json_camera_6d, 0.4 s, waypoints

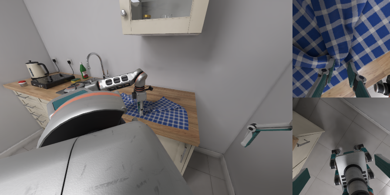R 316 172 220, 0 86 51, 41 47 -78, 144. L -42 103 716, 0 86 52, 34 49 -80, 32. Camera 1392, 0 -86 -51
{"right": {"position": [0.316, 0.172, 0.220], "rotation": [0.912, -0.209, 0.353, 0.411, 0.468, -0.782], "gripper": 0.144}, "left": {"position": [-0.042, 0.103, 0.716], "rotation": [0.941, -0.173, 0.292, 0.339, 0.488, -0.804], "gripper": 0.032}}

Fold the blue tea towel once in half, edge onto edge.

{"right": {"position": [0.316, 0.172, 0.220], "rotation": [0.912, -0.210, 0.354, 0.411, 0.468, -0.782], "gripper": 0.144}, "left": {"position": [-0.035, 0.116, 0.700], "rotation": [0.941, -0.173, 0.292, 0.339, 0.486, -0.805], "gripper": 0.031}}
